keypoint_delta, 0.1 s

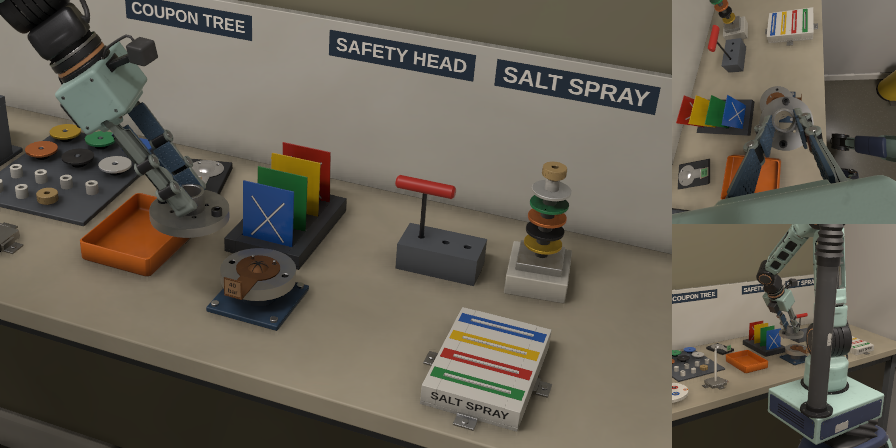R -164 604 1072, 57 82 -6, -11 1 -99, 35. Base. Camera 775, 2 52 86, 100 -3 0

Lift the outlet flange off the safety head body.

R499498500497500464505500534 B497503500
